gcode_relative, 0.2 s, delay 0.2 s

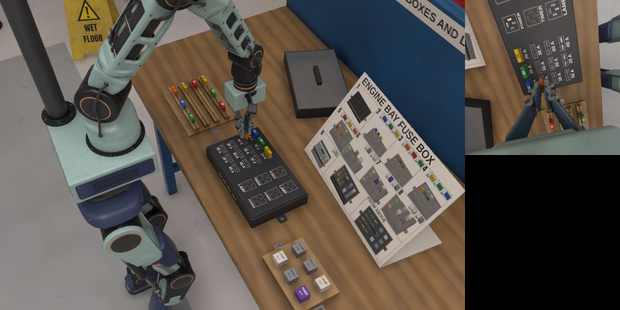R 381 -40 97, 0 0 -100, -100 -1 0, 8. Base. Camera -72 -873 1156, 28 56 -78, 89 -45 -1

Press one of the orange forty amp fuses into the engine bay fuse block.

G91 G1 X0.4 Y0.3 Z-5.1 A0.0 B0.0 C0.0 S0.0
